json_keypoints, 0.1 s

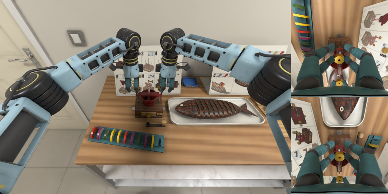R 565 -96 173, 0 0 -100, -100 0 0, 20, tips 19 -18 131, 19 18 131, -19 20 131, -19 -19 131. L 566 59 173, 0 0 -100, 100 -1 0, 21, tips 18 18 131, 19 -18 131, -19 -20 131, -19 19 132. Base. Head 0 46. Camera 136 0 553, 69 0 -72, 0 -100 0
{"right": {"points": [565.2, -96.3, 293.3, 585.6, -96.3, 173.3, 545.2, -96.4, 173.3], "thumb": [18.8, -18.3, 131.3], "index": [18.6, 18.2, 130.9], "middle": [-18.6, 19.5, 131.0], "ring": [-18.6, -19.2, 130.9]}, "left": {"points": [565.4, 58.4, 293.3, 585.9, 58.5, 173.3, 545.3, 58.8, 173.2], "thumb": [18.4, 18.2, 131.3], "index": [18.6, -18.5, 130.9], "middle": [-18.6, -19.5, 131.1], "ring": [-18.6, 19.1, 131.5]}, "base": [0.0, 0.0, 0.000], "head": [-0.001, 0.802]}

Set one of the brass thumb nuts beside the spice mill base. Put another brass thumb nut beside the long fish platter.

{"right": {"points": [535.0, -113.8, 291.6, 555.5, -113.8, 171.6, 515.0, -113.9, 171.6], "thumb": [18.8, -18.6, 131.5], "index": [18.6, 19.0, 130.8], "middle": [-18.6, 15.3, 129.6], "ring": [-18.6, -14.6, 129.6]}, "left": {"points": [555.9, 83.8, 289.6, 576.3, 83.9, 169.6, 535.8, 84.1, 169.6], "thumb": [18.4, 18.6, 131.3], "index": [18.6, -18.9, 131.0], "middle": [-18.6, -13.2, 129.2], "ring": [-18.6, 14.1, 129.8]}, "base": [-0.1, 0.1, 0.000]}
